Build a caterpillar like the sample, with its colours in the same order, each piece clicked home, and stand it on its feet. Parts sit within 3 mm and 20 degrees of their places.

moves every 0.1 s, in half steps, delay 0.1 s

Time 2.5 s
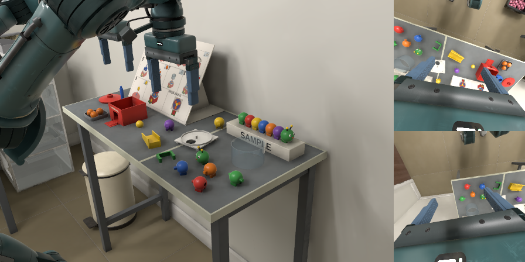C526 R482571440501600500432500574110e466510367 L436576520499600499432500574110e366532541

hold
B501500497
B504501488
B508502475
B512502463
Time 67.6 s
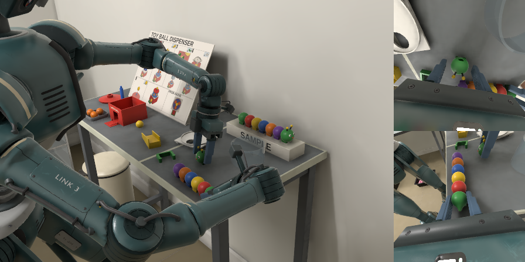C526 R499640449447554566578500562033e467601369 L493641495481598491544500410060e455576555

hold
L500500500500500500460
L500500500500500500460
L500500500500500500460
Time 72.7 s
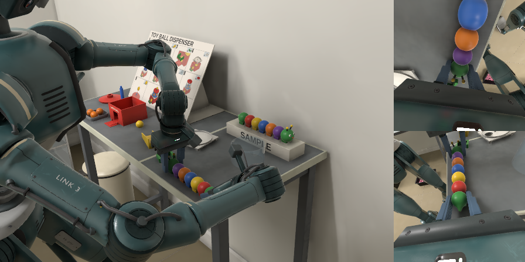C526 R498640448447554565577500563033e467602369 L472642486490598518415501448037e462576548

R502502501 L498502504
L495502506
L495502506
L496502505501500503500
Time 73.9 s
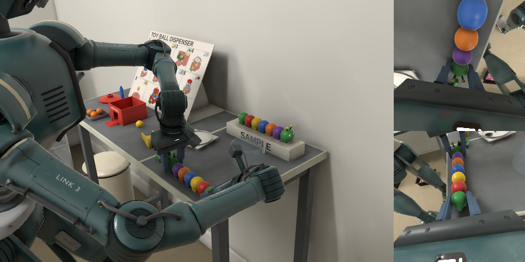C526 R498640449446554565577500564033e467602370 L472642486489598518414500448037e462576548

R475496539507496503500
hold
hold
R480498528505500502500 L514498478492500494500
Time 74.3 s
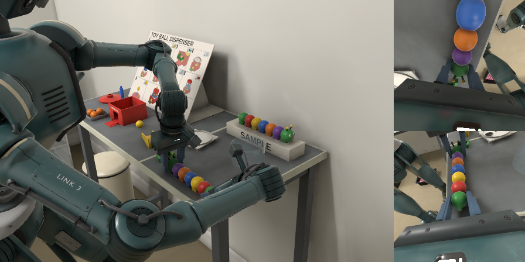C526 R499640449446554564577500564033e467601370 L472642486489598518414500449037e462576548

R487500518504502502500 L511500485494500495500
R493500510504504502500 L508500493495500498500
R498502504502504501500 L503502497498498499500
R500502500 L503502499
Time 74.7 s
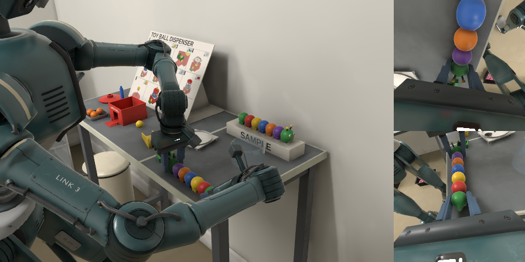C526 R498640449447554565577500563033e467602369 L472642486489598518414500449037e462576548

R503502499500502500513 L500502500500498500513
hold
hold
hold
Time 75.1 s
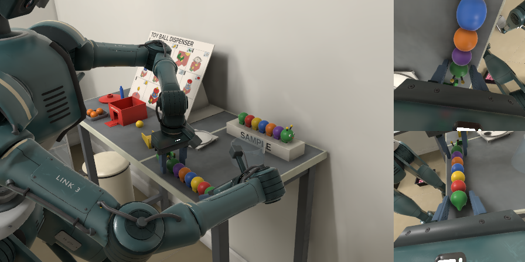C526 R499640448447554565578500563046e467602369 L472642486489598518414500448050e462576548

R501498498500502500510 L502498501498500499510
R506492492 L503490499
R512480483 L502476496
R522462471 L502454496
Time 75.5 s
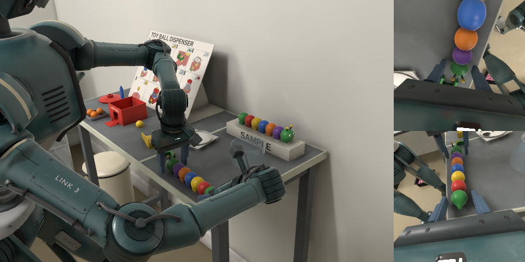C526 R500639447448554566578500562056e467601368 L472641486490598517414500448060e462575548

R528450462 L498436499
R527448464 L496428505
R522456471 L493430510
R514468480 L492440512e496464509
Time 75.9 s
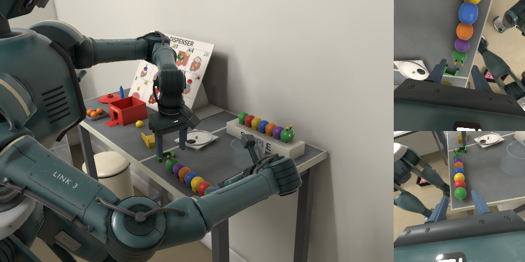C526 R505629440448554566579500562056e469596365 L472627486490598517414500448060e462570549

R508478486 L492452512
R505490494 L493468510
L495480506
hold
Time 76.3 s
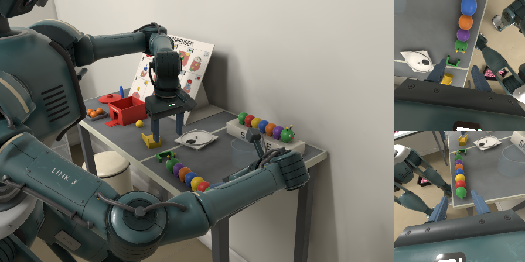C526 R507625437448554566579500562056e470593364 L470617488490598517414500448060e460563552

hold
hold
hold
L500500500
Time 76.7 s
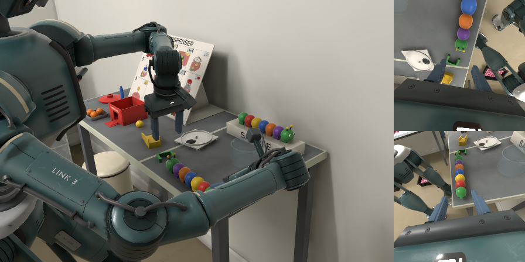C526 R507625437448554566578500562056e470593364 L470617489490598517414500448060e460563552

hold
hold
hold
hold
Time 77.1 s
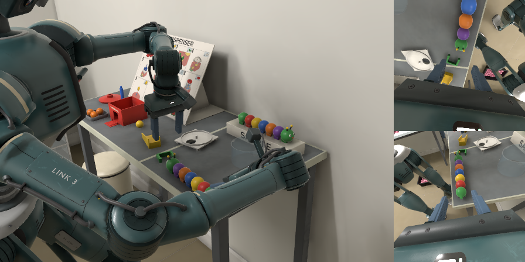C526 R507625437448554566578500562056e470593364 L470617489490598517414500448060e460563552

done
